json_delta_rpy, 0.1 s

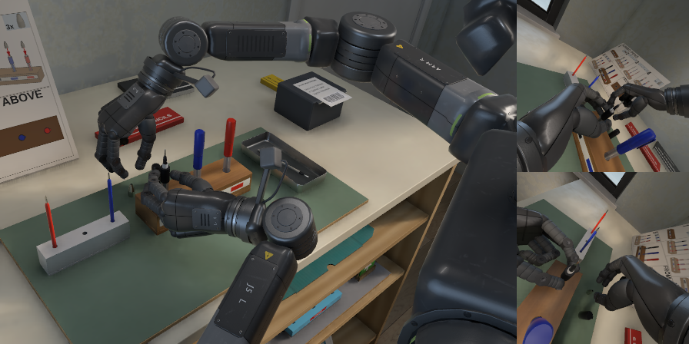R 604 -50 873, 0 -1 -100, 36 93 0, 17, tips 15 30 125, 24 62 125, 6 63 125, -10 40 66, -21 39 60. L 521 -43 892, 85 -49 -21, -50 -87 0, 15, tips 15 -32 125, 23 -62 125, 6 -62 125, -10 -40 66, -21 -39 60. Base. Camera 136 432 1376, 35 -72 -60, -85 -51 12

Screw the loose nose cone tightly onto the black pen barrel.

{"right": {"position": {"x": -0.1, "y": -1.2, "z": -9.2}}, "left": {"grip": 0.00, "thumb": {"thumb_x": 0.2, "thumb_y": -1.4, "thumb_z": -0.1}, "index": {"index_x": 0.0, "index_y": 1.2, "index_z": 0.0}, "middle": {"middle_x": 0.0, "middle_y": 1.1, "middle_z": -0.1}}}
